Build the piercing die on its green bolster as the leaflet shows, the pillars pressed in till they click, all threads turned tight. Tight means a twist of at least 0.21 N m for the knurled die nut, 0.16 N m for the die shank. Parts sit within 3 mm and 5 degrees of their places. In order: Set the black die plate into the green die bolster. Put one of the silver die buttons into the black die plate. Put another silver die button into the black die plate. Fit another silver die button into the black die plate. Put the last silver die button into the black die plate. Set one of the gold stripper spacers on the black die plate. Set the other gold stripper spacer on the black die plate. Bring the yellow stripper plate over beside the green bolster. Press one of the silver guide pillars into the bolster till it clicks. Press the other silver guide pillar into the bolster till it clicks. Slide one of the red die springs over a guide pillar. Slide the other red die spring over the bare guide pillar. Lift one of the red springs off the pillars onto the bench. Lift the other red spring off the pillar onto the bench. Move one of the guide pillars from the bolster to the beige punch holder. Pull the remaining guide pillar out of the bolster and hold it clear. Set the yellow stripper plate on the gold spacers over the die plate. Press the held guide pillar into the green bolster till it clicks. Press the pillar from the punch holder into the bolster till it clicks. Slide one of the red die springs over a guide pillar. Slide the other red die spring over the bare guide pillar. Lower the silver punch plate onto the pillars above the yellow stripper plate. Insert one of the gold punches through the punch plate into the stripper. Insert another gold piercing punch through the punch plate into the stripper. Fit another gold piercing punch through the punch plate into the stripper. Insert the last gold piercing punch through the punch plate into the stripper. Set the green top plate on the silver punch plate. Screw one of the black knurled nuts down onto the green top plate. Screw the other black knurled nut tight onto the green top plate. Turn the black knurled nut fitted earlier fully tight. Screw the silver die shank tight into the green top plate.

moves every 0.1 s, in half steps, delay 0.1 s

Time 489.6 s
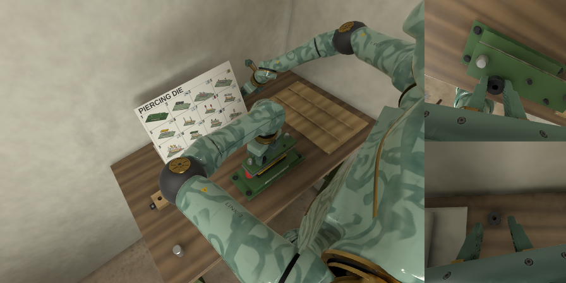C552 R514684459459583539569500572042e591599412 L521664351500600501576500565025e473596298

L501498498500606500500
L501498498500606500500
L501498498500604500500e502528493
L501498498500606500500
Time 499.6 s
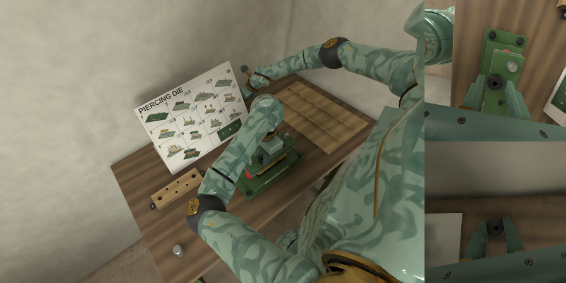C552 R509693463460583539570500572027e582608408 L519659350499600501445499583035e479623292

R502496500 L450490454500426500500
R504482499500504500500 L450498454500426500500
R509464496500508500500 L450500454498426500500e458484446
R529454483500512500500 L449504453498426500500
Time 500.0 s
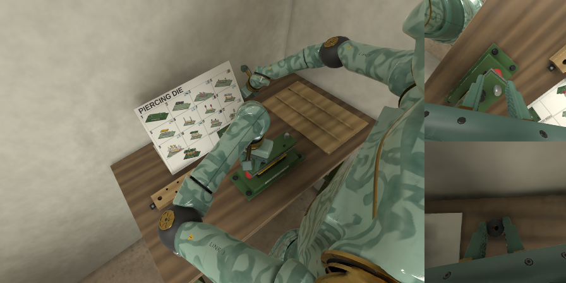C552 R509692463460583539570500571027e583606409 L508655340500600501407499537035e467616282

R550456469500518500500 L449508453500428500500
R562470458500522500500 L449510453500428500500
R564490450500522500500 L450512454500428500505
R558508443498522500500 L448514455500426500500
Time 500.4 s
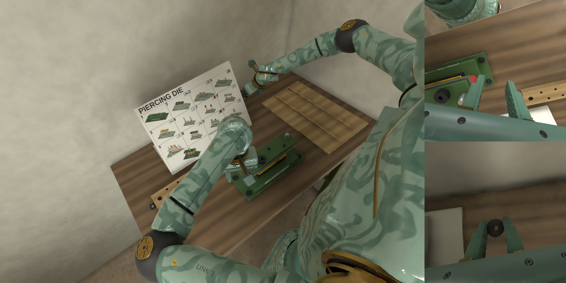C552 R518684457465583544579500562027e594597413 L497657330500600501401500483035e459613269

R549522441498522500500 L450514454498426500500
R528532456500520500500 L450514454498428500500e485496440
R510536473500516500500 L450516456500428500500
R499530488 L450518456500428500500
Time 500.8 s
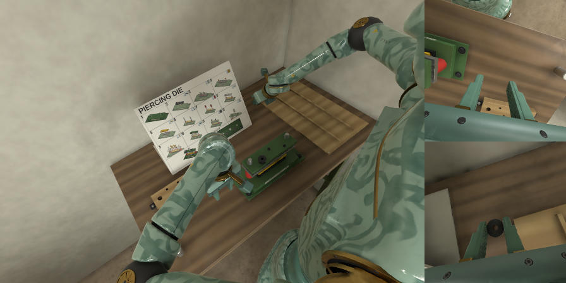C552 R528688446472583549587501549027e601599413 L486660321499600501425500434040e455611255

R501520496 L450518454500428500500
R502512500 L452520456500428500500
R502506500 L452520456500428500500
L450520456498428500500
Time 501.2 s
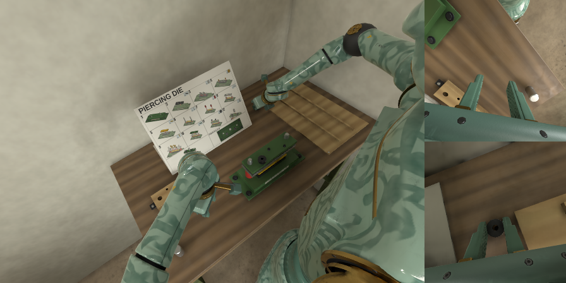C552 R528693445474583550589501545027e599602413 L475664311500600501470501405040e453610242

R500500498 L450522456498428500500
L450524456500428500500
L452522456500426500500
L452524456500426500500
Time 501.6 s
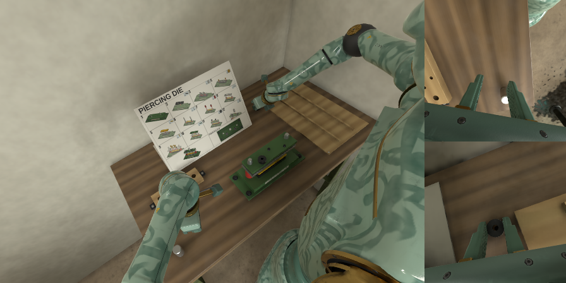C552 R528693445474583550589501545027e599602413 L464669302500600500524500403040e454609230

L453526458500428500500
L453528460500428502500
L456528461500430502500
L465528467500442500500
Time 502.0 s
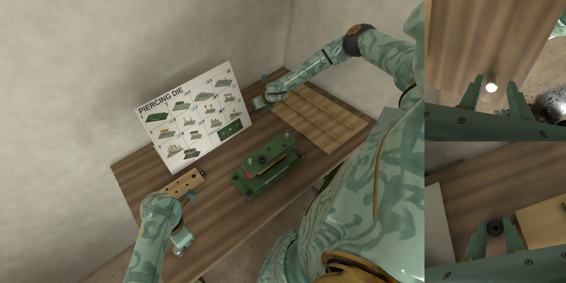C552 R528693445474583550589501545027e599602413 L454675293500600501571501430040e456608221

L478524477500458500500
L489514490500476500500
hold
L500498500
